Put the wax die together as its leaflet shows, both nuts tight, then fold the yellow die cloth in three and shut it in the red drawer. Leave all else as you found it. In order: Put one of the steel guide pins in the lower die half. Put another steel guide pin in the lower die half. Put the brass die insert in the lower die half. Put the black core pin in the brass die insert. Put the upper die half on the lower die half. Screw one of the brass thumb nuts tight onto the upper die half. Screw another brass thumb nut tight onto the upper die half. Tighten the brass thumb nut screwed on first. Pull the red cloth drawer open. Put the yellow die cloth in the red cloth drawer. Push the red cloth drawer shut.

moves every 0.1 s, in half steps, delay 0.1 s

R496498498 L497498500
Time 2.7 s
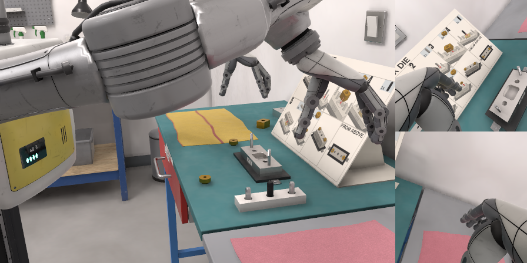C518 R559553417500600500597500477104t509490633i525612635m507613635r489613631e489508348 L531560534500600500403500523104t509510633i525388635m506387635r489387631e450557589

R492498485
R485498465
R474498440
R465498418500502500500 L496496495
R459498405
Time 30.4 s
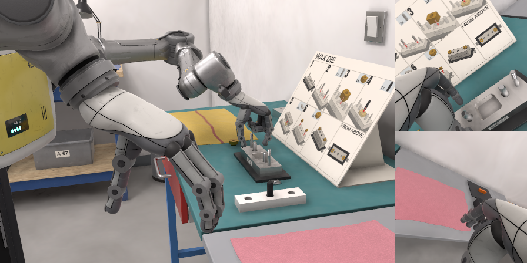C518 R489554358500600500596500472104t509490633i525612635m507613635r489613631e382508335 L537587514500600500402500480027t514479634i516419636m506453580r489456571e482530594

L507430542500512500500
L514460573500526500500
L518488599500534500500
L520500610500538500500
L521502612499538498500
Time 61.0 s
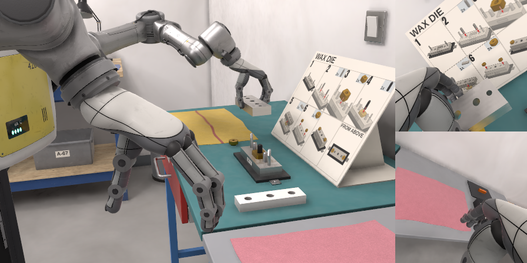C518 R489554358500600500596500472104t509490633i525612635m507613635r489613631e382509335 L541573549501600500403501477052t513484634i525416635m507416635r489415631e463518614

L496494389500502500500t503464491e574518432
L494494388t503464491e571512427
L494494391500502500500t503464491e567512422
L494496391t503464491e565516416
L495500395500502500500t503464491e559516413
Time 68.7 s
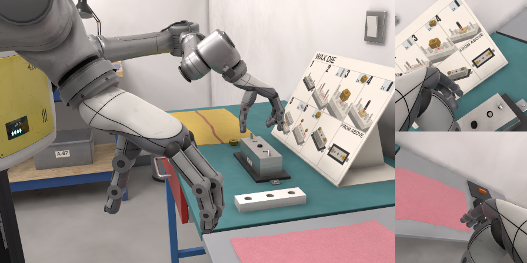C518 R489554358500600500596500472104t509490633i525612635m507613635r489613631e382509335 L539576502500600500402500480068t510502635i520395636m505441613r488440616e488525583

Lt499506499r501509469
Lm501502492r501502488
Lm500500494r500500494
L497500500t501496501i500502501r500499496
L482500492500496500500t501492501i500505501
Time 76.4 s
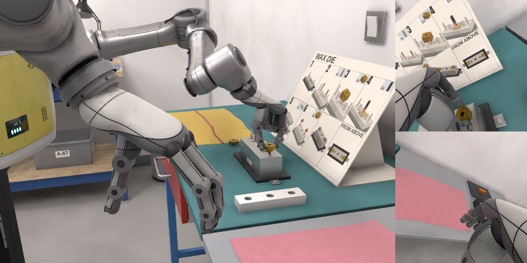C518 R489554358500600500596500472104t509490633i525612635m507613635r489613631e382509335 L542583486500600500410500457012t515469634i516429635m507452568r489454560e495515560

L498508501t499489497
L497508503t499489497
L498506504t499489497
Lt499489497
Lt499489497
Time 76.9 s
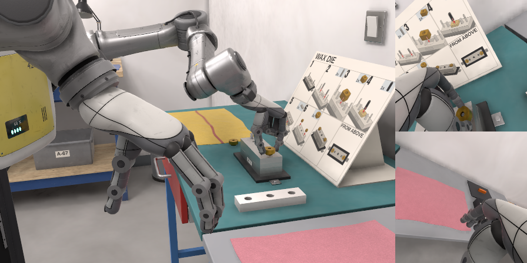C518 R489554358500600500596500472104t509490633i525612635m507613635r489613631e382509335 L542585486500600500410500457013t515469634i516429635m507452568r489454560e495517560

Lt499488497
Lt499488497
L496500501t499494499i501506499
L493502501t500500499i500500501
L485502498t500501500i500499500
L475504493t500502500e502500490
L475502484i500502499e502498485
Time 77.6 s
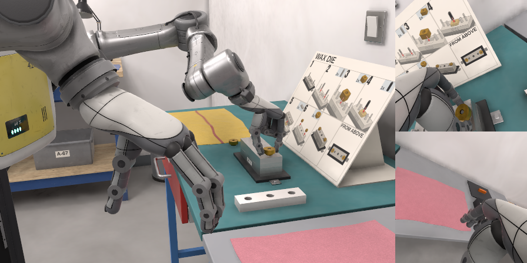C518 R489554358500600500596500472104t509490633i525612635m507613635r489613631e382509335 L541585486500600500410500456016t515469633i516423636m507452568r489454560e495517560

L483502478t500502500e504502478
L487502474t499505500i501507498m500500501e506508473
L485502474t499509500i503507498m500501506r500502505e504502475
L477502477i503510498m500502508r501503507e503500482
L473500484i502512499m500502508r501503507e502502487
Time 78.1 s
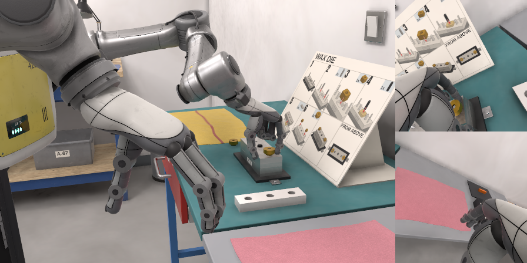C518 R489554358500600500596500472104t509490633i525612635m507613635r489613631e382509335 L538586480500600500410500457030t514478634i517412635m507453573r489456565e496516555

L469498495i500514499m500500506r500501506
L470498508m500499504
L476498516
L482500519i499500500r500500501
L487500522i499497501m500500501
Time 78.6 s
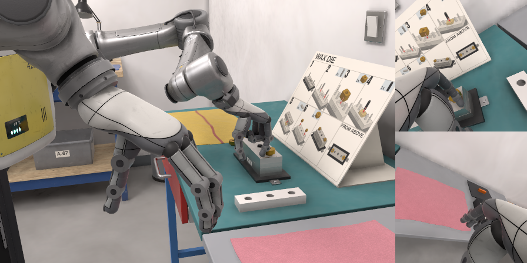C518 R489554358500600500596500472104t509490633i525612635m507613635r489613631e382509335 L531586481500600500410500457024t514480634i517426634m507453579r489457571e495516557

L494500527i499495501
L504498529i498493501
L513500526i498493501
L521500521i498491501
L528500513i499489501
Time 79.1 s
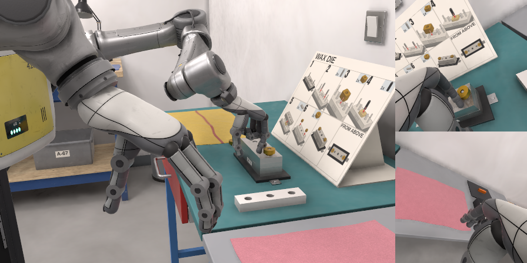C518 R489554358501600500596500472104t509490633i525612635m507613635r489613631e382509335 L532586486500600500410500457024t514480634i516426635m507453580r489457571e494516562

L530500503i500487501
L529500490i500488501
L523500480i501494500
L511498477i502500500
L501496477i501503500
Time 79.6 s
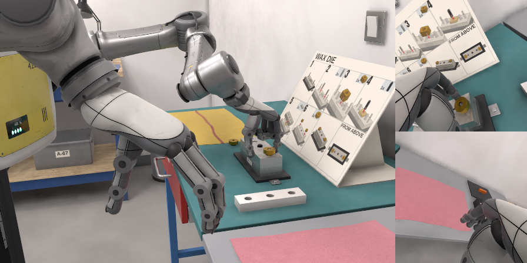C518 R489554358500600500596500472104t509490633i525612635m507613635r489613631e382509335 L539586484500600500410500456032t514480634i516410636m507453580r489457571e495517559

L494496478i501505500e504498475
L487498479i501507500e503494479
L480498480i501510500e503500482
L474498488i500512499e502504490
L470498500i499513499e500500500
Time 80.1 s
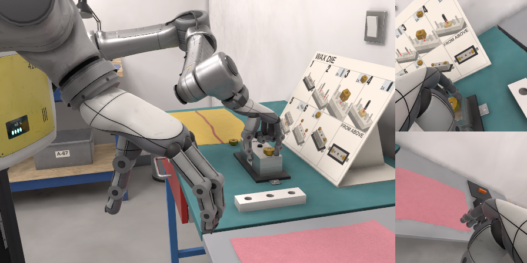C518 R489554358500600500596500472104t509490633i525612635m507613635r489613631e382509335 L536586479500600500410500457032t514480634i518411636m507453580r489457571e496516555

L470498511i499511499
L475500520i498506499
L483500526
L491500526i499498500
L500500527i499496501
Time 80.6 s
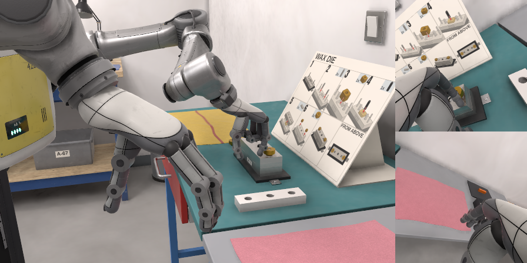C518 R489554358500600500596500472104t509490633i525612635m507613635r489613631e382509335 L530586483500600500410500457024t514480634i516425634m507453580r489457571e495516558

L507500526i499494501
L516500524i499492501
L523500520i499490501
L528500510i499487501
L528500499i500486502
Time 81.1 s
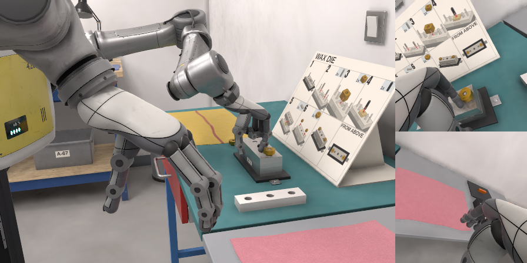C518 R489554358501600500596500472104t509490633i525612635m507613635r489613631e383509335 L534586488500600500410500456026t514480634i515423635m507453580r489457571e494516562

L526500487i501489501
L518500478
L509498476i501501500
L500496476i501504500
L491496478i501505500e504500478
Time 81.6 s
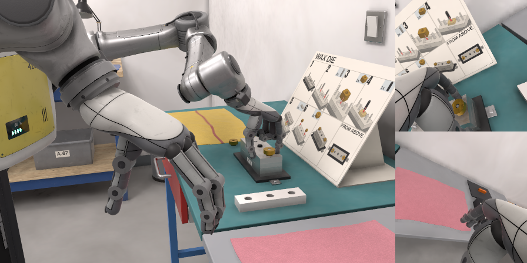C518 R489554358500600500596500472104t509490633i525612635m507613635r489613631e382509335 L539586482500600500410500456032t514480634i516410636m507453580r489457571e496517557

L486498481i501508500e503494479
L477498486i500510500e502498485
L472498493i500512499
L470498502i499513499
L471498512i499509499
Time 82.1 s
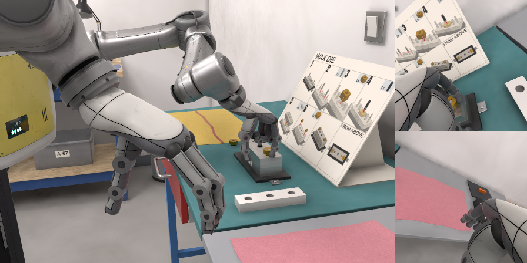C518 R489554358500600500596500472104t509490633i525612635m507613635r489613631e382509335 L534586478500600500410500457027t514480634i518420635m507453580r489457571e496516555

L476498521i498504499
L486500526i499500500
L494500527i499497500
L503500527i499495501
L508500525i499493501
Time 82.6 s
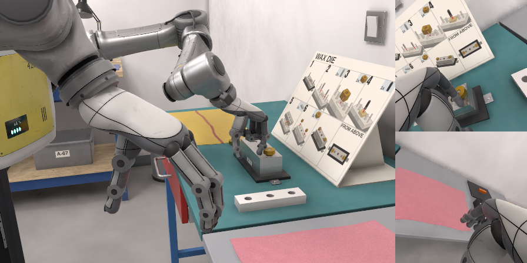C518 R489554358500600500596500472104t509490633i525612635m507613635r489613631e382509335 L530586484500600500410500457024t514480634i517425635m507453580r489457571e495516560

L517500522i499491501
L524500519i499489501
L529500509i499486501
L530502495i500486501
L525500483i501490501e504500480
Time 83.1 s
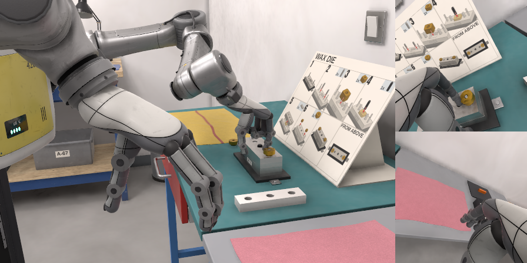C518 R489554358500600500596500472104t509490633i525612635m507613635r489613631e383509335 L536586487500600500410500456030t514480634i515414635m507453580r489457571e495517562

L515498484e504500480
Li501502500e502500490
Li501504500
L497498503i501506500
Li501508500
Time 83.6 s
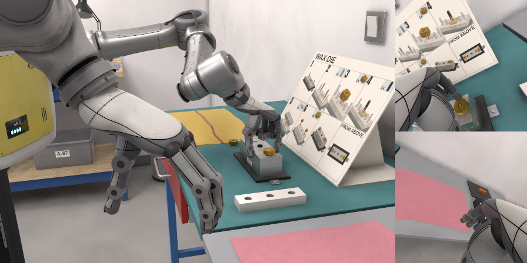C518 R489554358500600500596500472104t509490633i525612635m507613635r489613631e382509335 L538586485500600500410500457032t514480634i517411636m507453580r489457571e495516559

Li500509499
Li500510499
Li500510499
Li500511499
Li501513499
Li501514499
Li501515499
Li501515498
Li501516498
Li502517498
hold
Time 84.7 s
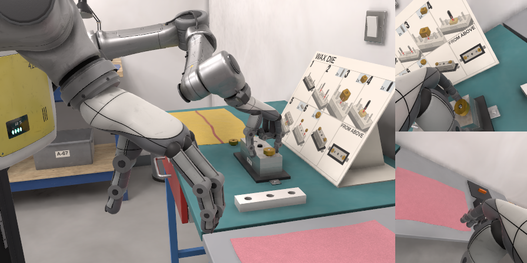C518 R489554358500600500596500472104t509490633i525612635m507613635r489613631e382509335 L539586485500600500410500456030t514480634i516414636m507453580r489457571e495516560

L493498495i502518497
L494498490i501518497
L495498486i501519497
L494498484i502520497
L491498484
L490498485i503521496
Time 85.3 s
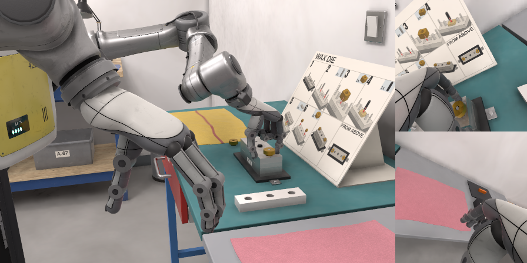C518 R489554358500600500596500472104t509490633i525612635m507613635r489613631e382509335 L539586483500600500410500456029t514480634i516415636m507453580r489457571e496517557

L487498488i502522496
L484498490
L482498495
L487496498i499504499
L492498497i498489503
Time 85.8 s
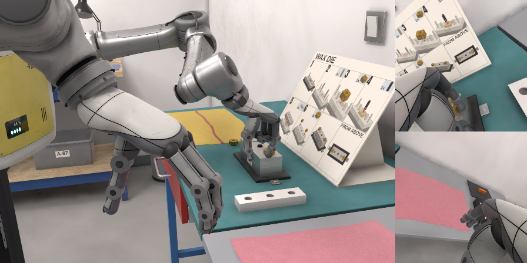C518 R488554358501600500596500472104t509490633i525612635m507613635r489613631e382509335 L536586480500600500410500457019t514480634i518436632m507453580r489457571e496517555

L492500497i498484503
L489500496i499486502
L487498501i499488501
L487498503i499490501
L488498508i499491501
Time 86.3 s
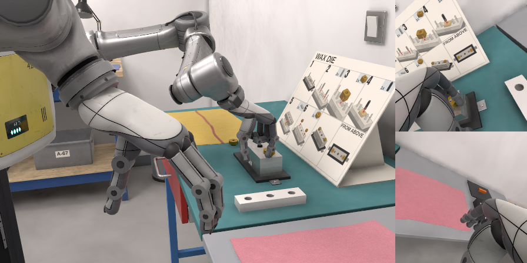C518 R489554358500600500596500472104t509490633i525612635m507613635r489613631e382509335 L534586478500600500410500457027t514480634i517420635m507453580r489457571e496517554

L488498511
L486498512
L489500515i497496500
L490500516
L492500518
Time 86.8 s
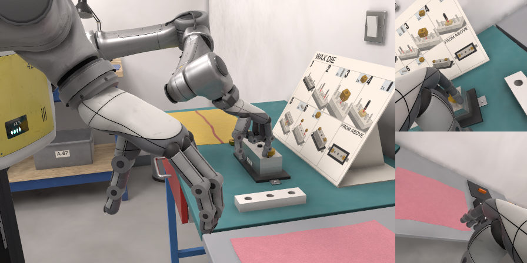C518 R489554358500600500596500472104t509490633i525612635m507613635r489613631e382509335 L531586479500600500410500457028t514480634i517419636m507453580r489457571e496517556

L493502517i497495500
L496502517i497494500
L499502517e498496507
L500502518
L503500519i499493500
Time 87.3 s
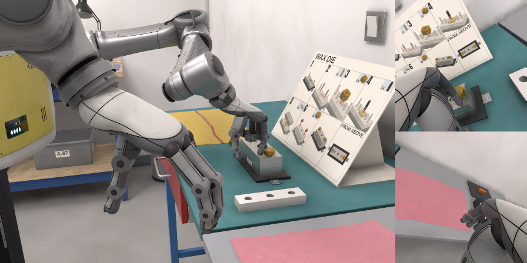C518 R489554358500600500596500472104t509490633i525612635m507613635r489613631e383509335 L530586482500600500410500457027t514480634i515420635m507453580r489457571e495516559

L505500517i499492500
L506500516
L508500515i500490501
L509500513
L512502514
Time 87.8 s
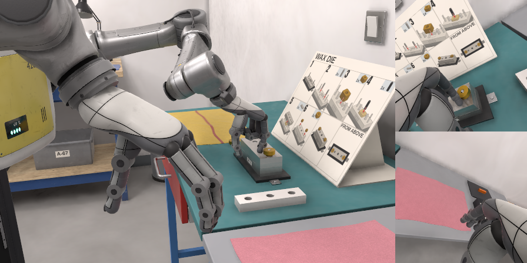C518 R489554358500600500596500472104t509490633i525612635m507613635r489613631e383509335 L531586486500600500410500457027t514480634i515420635m507453580r489457571e495516561

L514502509i501490500
L514500507i501491500
L514500504
L513498502i502498500
L510498499i502501500
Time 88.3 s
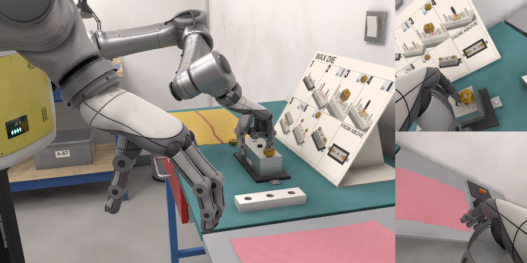C518 R489554358500600500596500472104t509490633i525612635m507613635r489613631e382509335 L534586487500600500410500456032t514480634i515411635m507453580r489457571e494516562

L509498498i502503501
L509498498i502505501
L509498495i502506500
L509498492i502507500
L508498491i502508499
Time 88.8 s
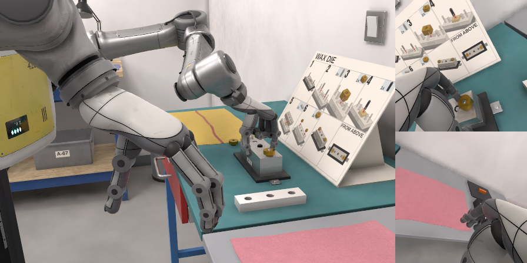C518 R489554358500600500596500472104t509490633i525612635m507613635r489613631e382509335 L537586486500600500410500456031t514480634i516412636m507453580r489457571e495517561

L505498490i501509499
L502498487i501510499
L499498487i501510499
L498498486i502511499
L495498486i502512499
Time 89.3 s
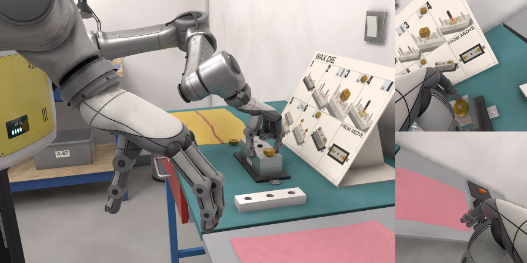C518 R489554358500600500596500472104t509490633i525612635m507613635r489613631e382509335 L539586484500600500410500456031t514480634i516413636m507453580r489457571e495517558

L494498487i501514499
L492498488i501515499
L489498488i500516498
L488498489i500516498e502498487
L486498493e501494489
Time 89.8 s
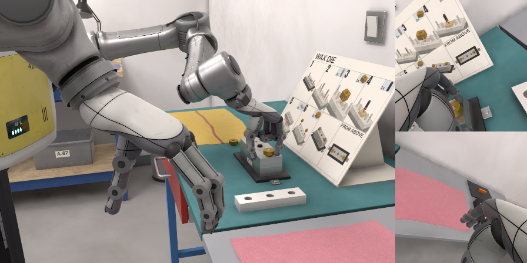C518 R489554358500600500596500472104t509490633i525612635m507613635r489613631e382509335 L539586480500600500410500457029t514480634i518417636m507453580r489457571e496517556

L485498498i499511498e501498492
L486498499i499504499
L489498499i499500500
L489500499i499496500
L487500498i499491501
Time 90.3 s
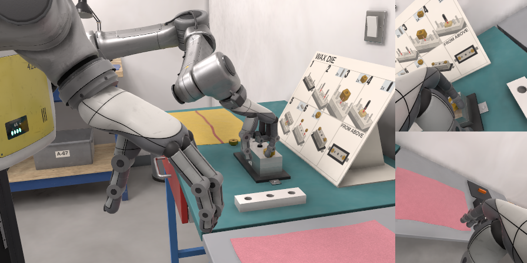C518 R489554358500600500596500472104t509490633i525612635m507613635r489613631e382509335 L535586479500600500410500457022t514480634i517429634m507453580r489457571e496516555

L487498501i499491501
L487498503i500492501
L488498508i500494501
L488500508i499495501
hold
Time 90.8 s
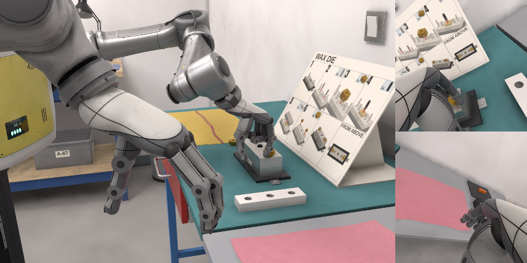C518 R489554358500600500596500472104t509490633i525612635m507613635r489613631e382509335 L533586479500600500410500457027t514480634i518420635m507453580r489457571e496516555

Li498496500
hold
hold
L496488501t500498501i499501500
L496476498t500497500i499504499
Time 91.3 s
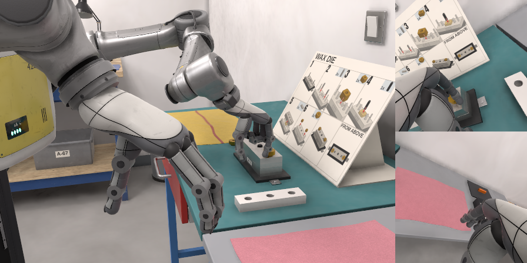C518 R489554358500600500596500472104t509490633i525612635m507613635r489613631e382509335 L532586479500600500410500457028t514480634i517419636m507453580r489457571e496516555

L512470511t500492499i500509499m500500497r500499498
L534474529t501488498i502512498r500500497
L548490543t500501500i500498500m500500501r500500501
L550508544i499494501
L532524530t499507501e501516513
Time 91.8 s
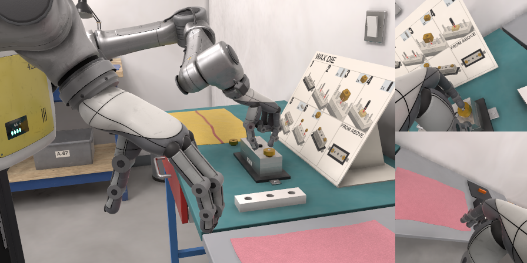C518 R489554358500600500596500472104t509490633i525612635m507613635r489613631e382509335 L539581484500600500410500457018t515473633i517425635m507453579r489457570e495514559

L511528512e503516500
L498518501e503512495
Le502508496
hold
hold
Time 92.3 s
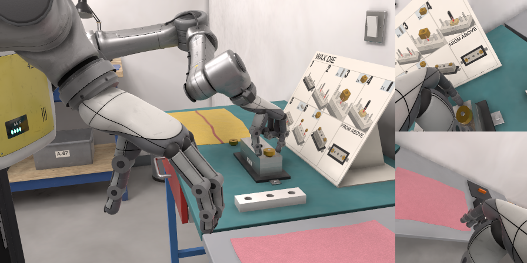C518 R489554358500600500596500472104t509490633i525612635m507613635r489613631e382509335 L542586486500600500410500457024t514478634i516421635m507453580r489457571e495517560

L500498503t500498500i500502500
Lt501495500i500505500
Li500505500
Lt501496500i500505500
Lt501497500i500505500
Lt500497500i500505500
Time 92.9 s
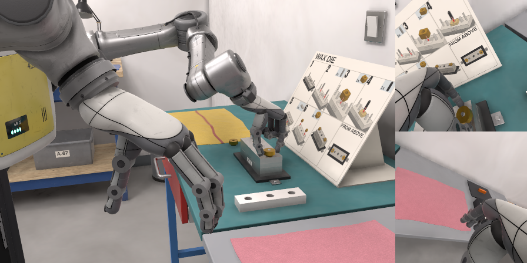C518 R489554358500600500596500472104t509490633i525612635m507613635r489613631e382509335 L542586486500600500410500457016t515472634i516427636m507453580r489457571e495517560

Lt500497500i500506500
Lt501497500i500501499
L497500503t501487497i502515496m500500499r500500499
Lt503473490i505529488m500500496r500500497
Lt504462483i507540481
Lt504463484m500500497r500500497
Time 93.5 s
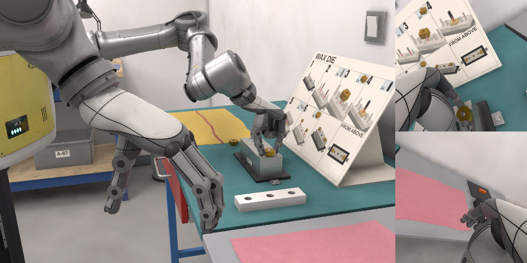C518 R489554358500600500596500472104t509490633i525612635m507613635r489613631e382509335 L542586487500600500410500457011t516468634i516430635m507453577r489457569e495517561

Lt504463484i508539481m500500497r500500497
Lt504463484m500500497r500500497
Lt504463484m500500497r500500497
Lt504463484m500500497r500499497
L498498501500506500500t504463483m500500497r500499497
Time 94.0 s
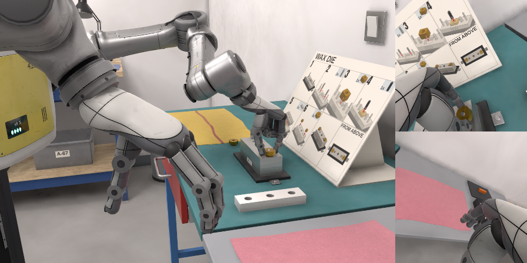C518 R489554358500600500596500472104t509490633i525612635m507613635r489613631e382509335 L542586486500600500410500457011t516468634i516430635m507453573r489456564e495517561

L498498501500528500500t504463483m500500497r500499497
L498498504499554498500t504463484m500500497r500499498
L498498504497566500500t504464484m500499497r500499498e484496557
L500498503498570501500t504463484r500498499
L498498501500570500500t504463484
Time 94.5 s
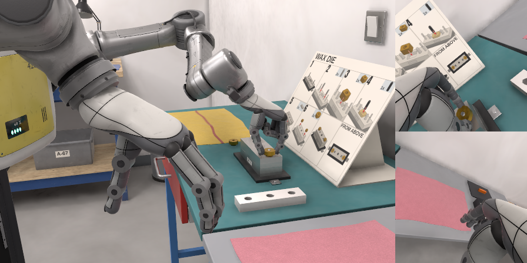C518 R489554358500600500596500472104t509490633i525612635m507613635r489613631e382509335 L542586487500600500400500493011t516468634i516430635m507452568r489455561e493517569

L498498501499570498500t504463484
L498498504497570500500t504463483e482496543
L500498503497570500500t504463483
L498498501498570501500t504463484
L498498501498568501500t504463483
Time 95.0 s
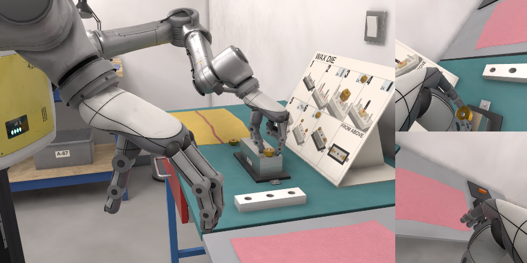C518 R489554358500600500596500472104t509490633i525612635m507613635r489613631e382509335 L542586487500600501416500554011t516468634i516430635m507452568r489453560e488515581

L500498503498568501500t504464484
L500498503498568501500t504463484
L500498503500570500500t504463484
L500498503499568498500t504463484
L500498503500568500500t504463484
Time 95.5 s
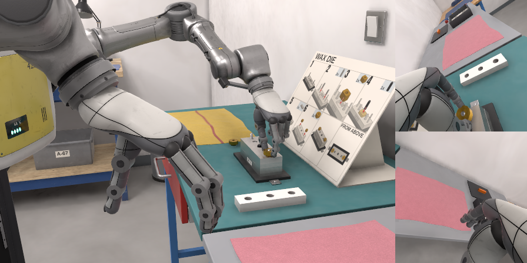C518 R489554358500600500596500472104t509490633i525612635m507613635r489613631e382509335 L542586487501600500469500595011t516468634i516430635m507452568r489453560e487512581

L498498501498570501500t504463484
L498498501500572503500t503463484
L498498501500566503500t503463484e524542449
L497498500501542502500t503464484
L497496500500516500500t503464484
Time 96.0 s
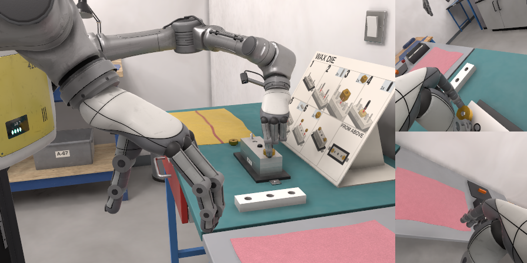C518 R489554358500600500596500472104t509490633i525612635m507613635r489613631e382509335 L542586487500600499523501597011t516468634i516430635m507452568r489453560e492522573

Lt503463484
Lt503463484
Lt502472489i506531487
Lt501490497i502511497
Lt500501500i500499500
hold
Li500499500
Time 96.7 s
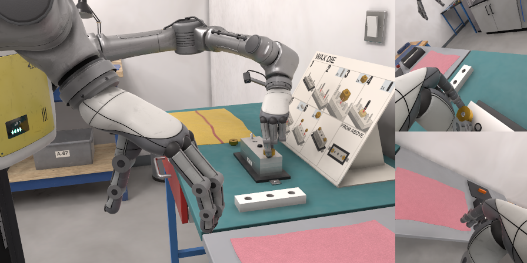C518 R489554358500600500596500472104t509490633i525612635m507613635r489613631e382509335 L542586486500600499524501597015t515471634i516428635m507452568r489453560e492522573

Lt500499500i500499500
Lt500501500i500497500
Lt499506500i500494500m500501504r500501503
Lt499509499i500492500m500501506r500501506
Lt499507500i500495500m500500506r500501506
Lt500502500m500500507r500501506
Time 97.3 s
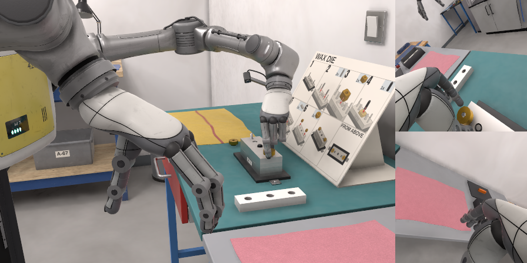C518 R489554358500600500596500472104t509490633i525612635m507613635r489613631e382509335 L542586486500600499525500597027t514479634i516420635m507453573r489454566e492522573

Lm499500506r500502504
Lr500502504
Lm500500502
L498496504
L497478505m500500501
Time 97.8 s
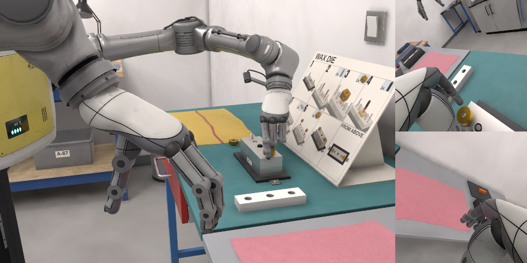C518 R489554358500600500596500472104t509490633i525612635m507613635r489613631e382509335 L542586487500600500525500597026t514479634i516420636m507453579r489457571e492522573

L497458508500498500500
L495452515500490500500
L491462524500478500500
L490478531500468500500e479470540
L489488533500464500500e476470542
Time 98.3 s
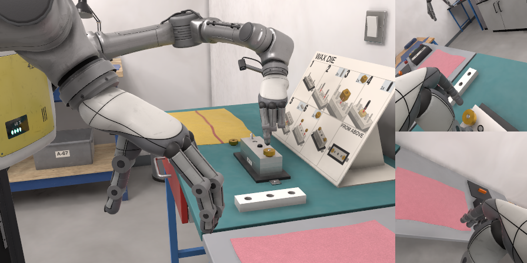C518 R489554358500600500596500472104t509490633i525612635m507613635r489613631e382509335 L541577490500600500514500599026t514479634i516420636m507453580r489457571e490517577

L488494535500462500500e475476544
L489498536500460500500e473476542
L488502537500460500500e472478541
L488502537500462500500e471474536
L486500536499462498500
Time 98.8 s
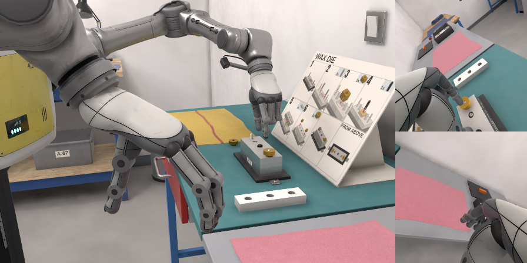C518 R489554358500600500596500472104t509490633i525612635m507613635r489613631e382509335 L539577500500600500475500597026t514479634i516420636m507453580r489457571e481508592

L486500536499460498500
L486500536500460500500
L488502537498460501500
L488502537498462501500
L488502537500462500500
